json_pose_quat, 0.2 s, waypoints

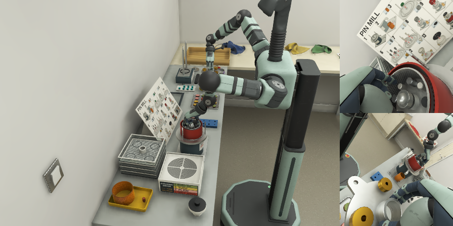R 390 -445 271, 0 0 -100, -1 100 0, 35, tips 13 15 104, 20 62 106, 5 63 105, -9 36 47. L 452 99 184, 0 1 -100, -100 1 0, 49, tips 12 3 105, 13 -81 106, 5 -37 62, -8 -30 56. Base. Camera 263 1377 1118, 19 -81 -55, -98 -20 -5
{"right": {"position": [0.390, -0.445, 0.271], "rotation": [0.001, -0.006, 1.000, 0.002], "gripper": 0.035, "thumb": [0.013, 0.015, 0.104], "index": [0.020, 0.062, 0.106], "middle": [0.005, 0.063, 0.105], "ring": [-0.009, 0.036, 0.047]}, "left": {"position": [0.452, 0.099, 0.184], "rotation": [0.003, -0.704, 0.710, 0.001], "gripper": 0.049, "thumb": [0.012, 0.003, 0.105], "index": [0.013, -0.081, 0.106], "middle": [0.005, -0.037, 0.062], "ring": [-0.008, -0.030, 0.056]}, "base": [0.000, 0.000, 0.000]}

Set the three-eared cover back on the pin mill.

{"right": {"position": [0.390, -0.445, 0.273], "gripper": 0.020, "thumb": [0.015, 0.046, 0.094], "index": [0.018, 0.047, 0.102], "middle": [0.005, 0.047, 0.099]}, "left": {"position": [0.452, 0.099, 0.185], "gripper": 0.045, "thumb": [0.012, -0.001, 0.105], "index": [0.012, -0.079, 0.105], "ring": [-0.008, -0.034, 0.056]}}
